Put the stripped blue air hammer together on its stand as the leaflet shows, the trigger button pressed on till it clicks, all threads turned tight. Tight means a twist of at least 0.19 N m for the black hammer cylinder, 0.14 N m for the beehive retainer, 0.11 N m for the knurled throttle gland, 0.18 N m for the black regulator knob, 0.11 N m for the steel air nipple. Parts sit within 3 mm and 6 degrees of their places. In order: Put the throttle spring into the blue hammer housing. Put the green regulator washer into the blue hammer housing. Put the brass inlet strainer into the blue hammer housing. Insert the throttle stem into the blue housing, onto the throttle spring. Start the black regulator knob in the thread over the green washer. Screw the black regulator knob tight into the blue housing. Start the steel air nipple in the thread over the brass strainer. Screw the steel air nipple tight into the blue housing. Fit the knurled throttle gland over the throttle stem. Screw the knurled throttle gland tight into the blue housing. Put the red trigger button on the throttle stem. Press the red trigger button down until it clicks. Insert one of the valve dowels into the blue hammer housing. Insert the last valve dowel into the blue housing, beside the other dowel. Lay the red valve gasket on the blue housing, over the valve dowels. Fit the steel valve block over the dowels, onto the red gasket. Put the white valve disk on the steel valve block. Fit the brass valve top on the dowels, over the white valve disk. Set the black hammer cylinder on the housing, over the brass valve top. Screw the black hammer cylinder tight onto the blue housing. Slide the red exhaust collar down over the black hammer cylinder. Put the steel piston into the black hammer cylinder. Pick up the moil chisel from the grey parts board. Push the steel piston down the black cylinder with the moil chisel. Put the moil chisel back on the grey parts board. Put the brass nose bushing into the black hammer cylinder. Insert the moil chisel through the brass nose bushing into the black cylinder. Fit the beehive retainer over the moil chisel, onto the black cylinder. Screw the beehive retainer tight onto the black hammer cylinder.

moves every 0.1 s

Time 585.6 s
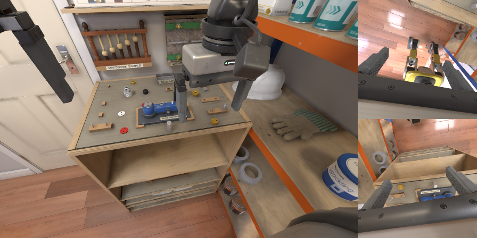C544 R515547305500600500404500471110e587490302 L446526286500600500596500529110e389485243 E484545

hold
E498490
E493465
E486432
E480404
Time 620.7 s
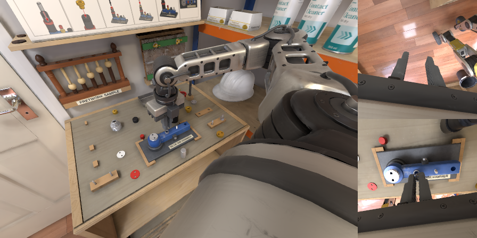C544 R488592338496600505576500565008e561527343 L397559216500600500600500506035e401519146 E451544

hold
hold
R499501500
R499503500499500500500
R499504500
R499504500
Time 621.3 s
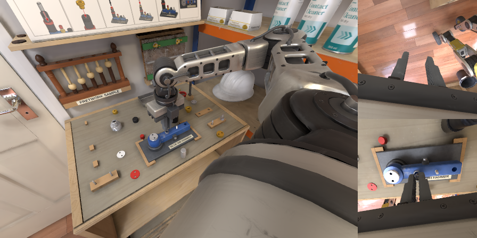C544 R487593338496600504576500565008e561527343 L397559216500600500600500506035e401519146 E451544

R499504500
R500505500
R500505500
R500504500
R500504500
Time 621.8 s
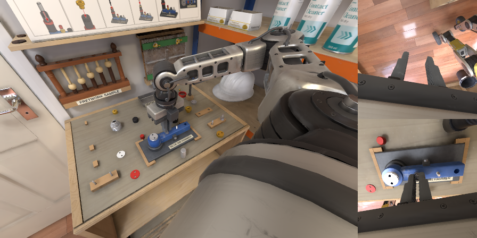C544 R487596338496600504576500565008e560527343 L397559216500600500600500506035e401519146 E451544

R500505500
R500504500
hold
hold
hold
R500500500500500500507
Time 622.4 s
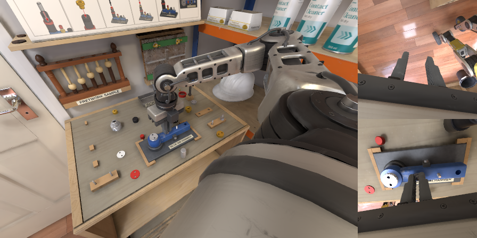C544 R487597338496600504576500565008e560528343 L397559216500600500600500506035e401519146 E451544

hold
hold
hold
R499498501
R498494503
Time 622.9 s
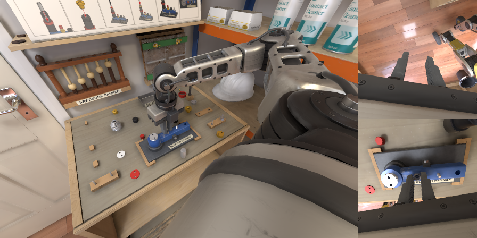C544 R487597338496600504576500565015e560528343 L397559216500600500600500506035e401519146 E451544

R494491512501502501504
R488490524503504502500
R483492537504505503505
R481496548505506503500e485496504
R482500555506507504500e483497505
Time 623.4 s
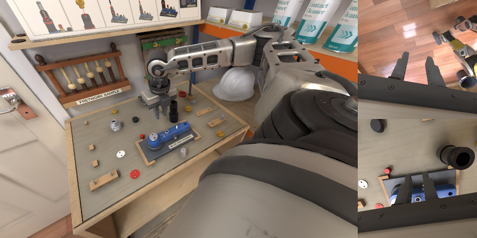C544 R479592357492599511581500558022e555526345 L397558216500600500600500506035e401519146 E451544

R485502558506508504500e486499504
R490504559507509504505
R495506559507508504500
R500509559507508504503
R506511559507508504500
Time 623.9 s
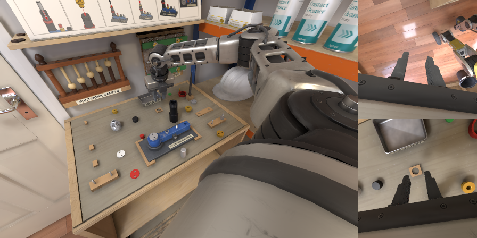C544 R476595389488596524589500545030e548527347 L397558216500600500600500506035e401519146 E451544

R510512558508508504500
R515514556508508503500
R517516552507507502500
R517517547506506502500
R514516536504505502503
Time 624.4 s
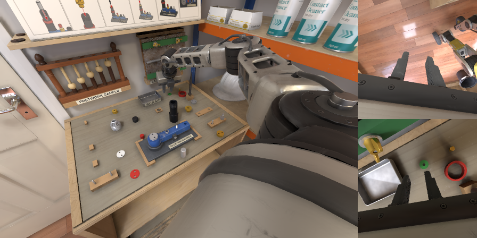C544 R484603417487592537595500533030e541532348 L397558216500600500600500506035e401519146 E451544

R509513522503503501500
R504509510
hold
R500501501
hold
R500500500
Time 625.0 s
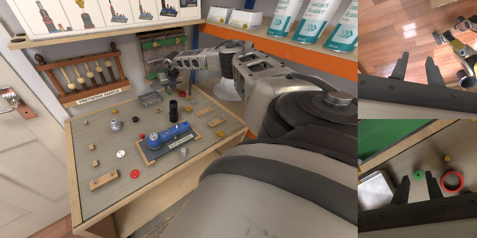C544 R485606421487591539595500531033e538535348 L397558216500600500600500507035e401519146 E451544

hold
hold
R500504501
R500508503
R499511504
R499511505
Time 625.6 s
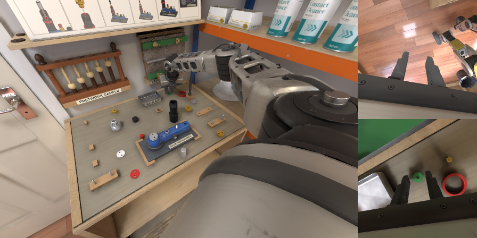C544 R485610422487591538595500531033e536537348 L397558216500600500600500506035e401519146 E451544

R499509504
R499505502
hold
hold
R500500500500500500483
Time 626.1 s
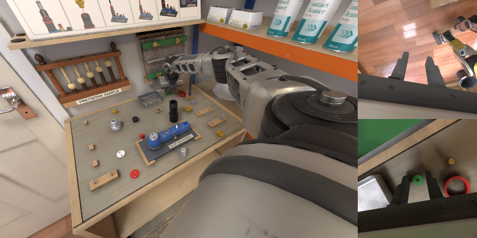C544 R485612423487591538595500531030e533538348 L397558216500600500600500506035e401519146 E451544

hold
hold
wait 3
R500495500
R500489499500501500500
R501480495500503500500e510483501
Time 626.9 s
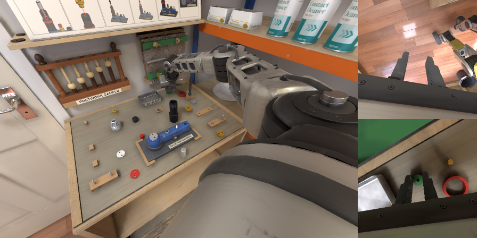C544 R485610423487591539595500531021e534537348 L397558216500600500600500506035e401519146 E451544

R502472488500505500500e518479501
R504466477500508500500
R506465467500512500500
R507465460500516500500
R508468456499518500500
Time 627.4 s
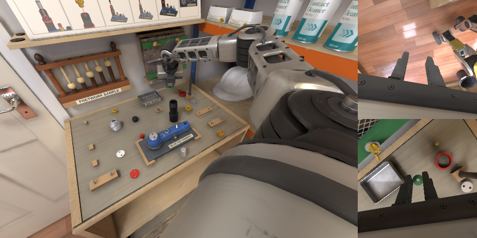C544 R487592409495591541599500512021e548526347 L397558216500600500600500506035e401519146 E451544

R508472453499519500500
R508476450499519500500
R509481447499520499500
R509487446499521499500
R509495444499522499500
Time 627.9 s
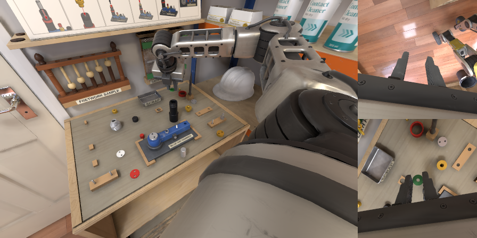C544 R491580384508591541598501480021e557523344 L397558216500600500600500506035e401519146 E451544

R509502444499522500500
R509510444499522500500e493499502
R508517446499521500500e490499503
R507522452499518499500
R506523460499515499500
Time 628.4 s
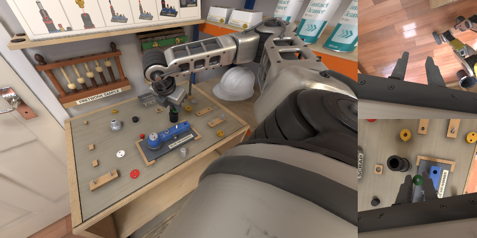C543 R496584355522591535583501444021e554524345 L397558216500600500600500506035e401519146 E451544

R504519473499510500500
R502514485499506500500
R501508494
hold
hold
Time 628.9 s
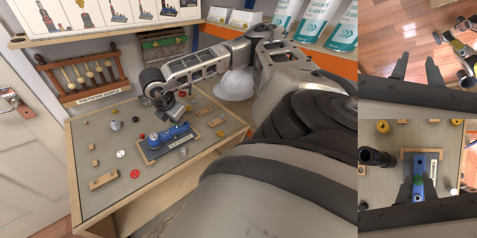C544 R498592345527591530574500433021e551526346 L397558216500600500600500506035e401519146 E451544

hold
R499501500
R499503500
R499505500
R499506500
R500506500
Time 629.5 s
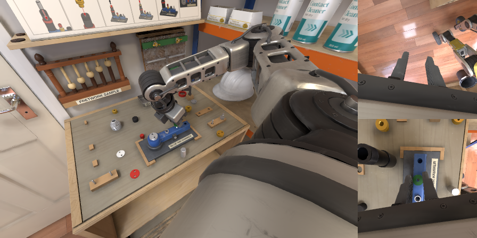C544 R497594345527591530574500433021e550526346 L397558216500600500600500506035e401519146 E451544

R500505500
R500505500
R500506500
R500506500
R500506500
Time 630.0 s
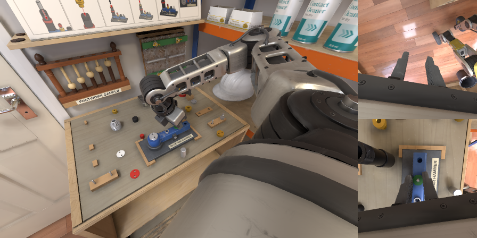C544 R497597345527591530574500433021e549527347 L397558216500600500600500506035e401519146 E451544

R500504500
hold
R500501500
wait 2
R500501500500500500510
R500501500500500500507
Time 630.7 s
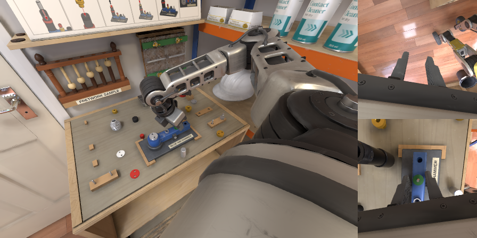C544 R497598345527591530574500433031e549528347 L397558216500600500600500506035e401519146 E451544

hold
hold
R500498500
R500493501
R497484507500499500500
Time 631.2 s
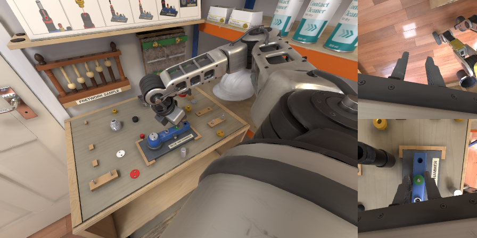C544 R497595345527591530575500433028e549527346 L397558216500600500600500506035e401519146 E451544

R493475515501497500500
R489471527501495499500
R486472540501493499500e495488500
R484475549502491499496e493487500
R485479553503490499500e492493501
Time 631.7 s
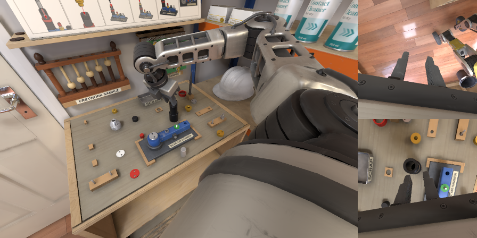C544 R490580365525590536582500443024e548521346 L397557216500600500600500506035e401519146 E451544

R488485556503490498500e493495501
R493493558503490498500
R497501559503489499500
R501509559503489499500
R506516557503489499497
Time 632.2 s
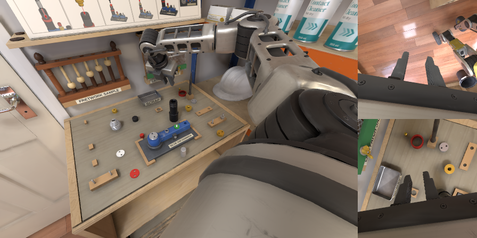C544 R488580396520588544592499460024e544521347 L397557216500600500600500506035e401519146 E451544

R510522554503490499500
R514528551503490500500
R516532548503491500500
R517534543503492500500
R515534538503493500500
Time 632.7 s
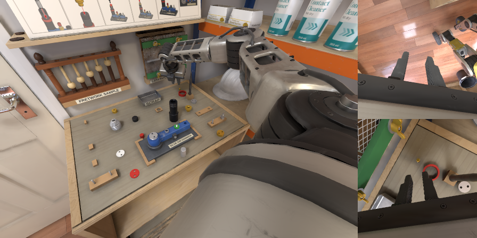C544 R495594420513586549597500474021e541528348 L397557216500600500600500506035e401519146 E451544

R512529529502495500500
R508521518501497500500
R504512509
R501505503
R500502500501500500500
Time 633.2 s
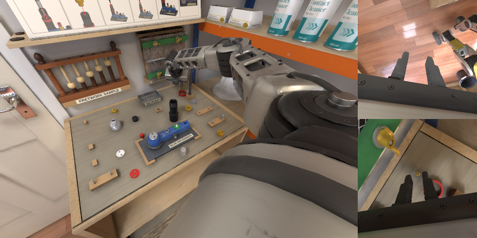C544 R499603430511585552598500479021e536534348 L397557216500600500600500507035e401519146 E451544

hold
R501501500
hold
hold
R500504502
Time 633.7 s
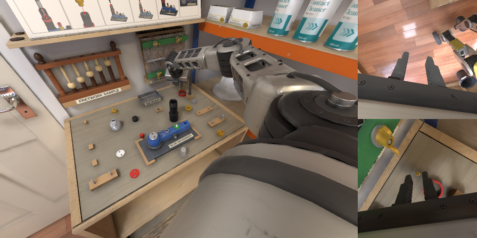C544 R499603430511585552598500479021e536534348 L397557216500600500600500506035e401519146 E451544

R501508505
R502512507
R501513508
R501510506
R500506503
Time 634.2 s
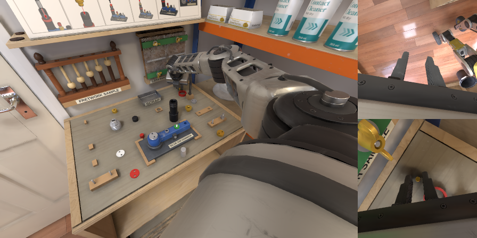C544 R499609433511585552598500479021e531538348 L397557216500600500600500506035e401519146 E451544

R501502501
hold
R500500500500500499486
hold
hold
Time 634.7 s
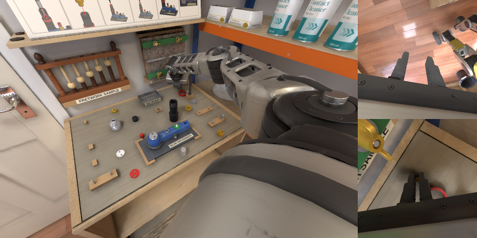C544 R500609433512585552598499479009e530538348 L397557216500600500600500506035e401519146 E451544

hold
hold
R500500500500500500497
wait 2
R500495500
R500489500
R500479500
R500470500e508481502
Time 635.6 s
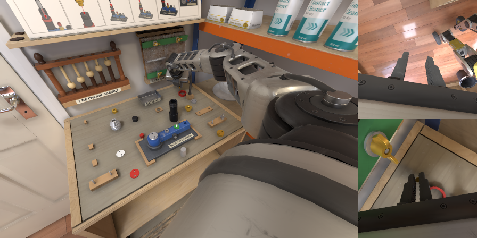C544 R499604433512585552598499479009e532536348 L397557216500600500600500506035e401519146 E451544

R501463496
R501462490499501501500
R502466478499503500500
R502470465500505500500
R504475454500506500500
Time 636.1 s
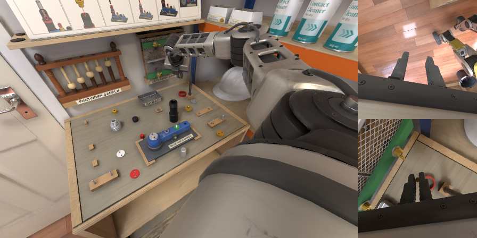C544 R500588426513585551597500476009e545525347 L397558216500600500600500506035e401519146 E451544

R505481448500507500500
R504486445500508500500
R504491443500508500500
R504496442499508500500
R504500442499509500500
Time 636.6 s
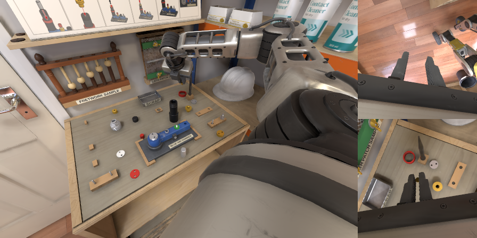C544 R503579394519585550593501462009e560524343 L397558216500600500600500506035e401519146 E451544

R505506442499509499500
R505511442499508499500
R504516443499508500500e499500500
R504520445499508500500
R503522451499507499500
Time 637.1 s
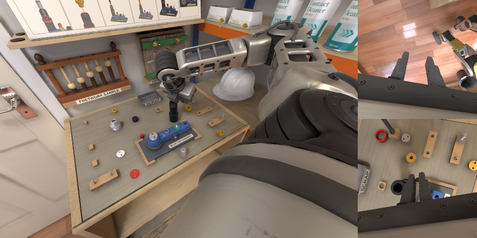C544 R505584363527585546586501449009e561525343 L397558216500600500600500506035e401519146 E451544

R503524459499506499500
R502520473500504500500
R501514485
R500507493499501500500
hold
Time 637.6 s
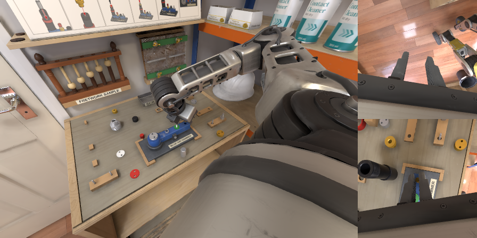C544 R506593350530584544583500444009e556527345 L397558216500600500600500506035e401519146 E451544

hold
R500501500
R500502501
R499504501
R499505500
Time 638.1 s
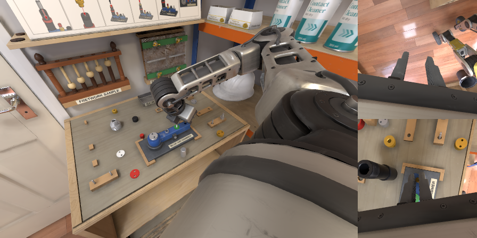C544 R506593350530585544582500443009e556527345 L397558216500600500600500506035e401519146 E451544

R499504500
R499504500
R499504500
R500505500
R500504500
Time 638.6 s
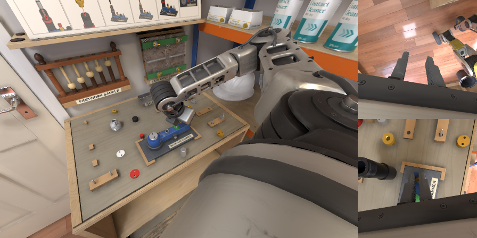C544 R505596350530585544582500443009e555528345 L397558216500600500600500506035e401519146 E451544

R500502500
R500501500
hold
hold
R500500500499500499507
hold
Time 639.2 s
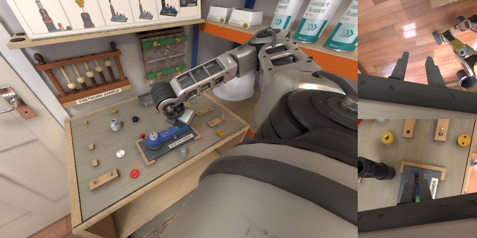C544 R505597350530585544582499443009e555528345 L397558216500600500600500506035e401519146 E451544

R500500500500500500500
hold
R500499500
R502496501499499501500
R506493502497497502500
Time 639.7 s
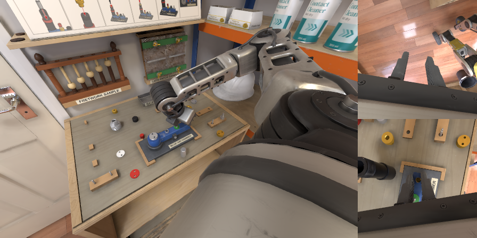C544 R506596350530585543583499444016e556528345 L397558216500600500600500506035e401519146 E451544

R517493506492491504500
R528494511486486507497
R539499513481481509500
R544503514478478509500
R544507514479478508500
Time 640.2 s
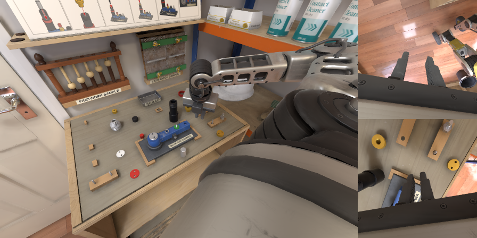C544 R519594355511596526594498465013e586531326 L397558216500600500600500506035e401519146 E451544

R541509513480480506500
R530510509485485503500e511507485
R517509505492491502500e504505494
R507505502497495500500
R503502500
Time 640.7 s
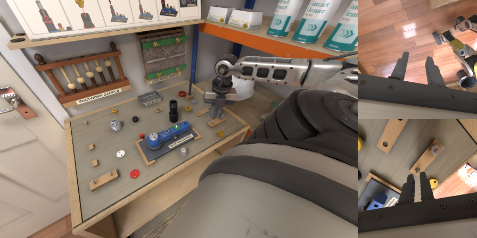C544 R536599360499600500600501492013e593533317 L397558216500600500600500506035e401519146 E451544

R500500500500500500500
hold
hold
R499506500500500499500
R499512500
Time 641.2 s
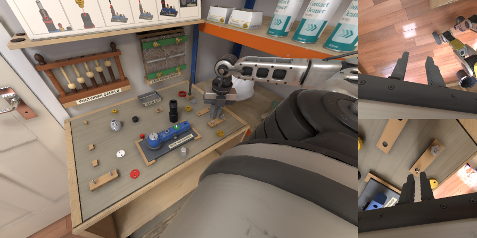C543 R536600360500600500600500492013e593533318 L397558216500600500600500507035e401519146 E451544

R500517500
R500520500
R500516500
R500509500
hold
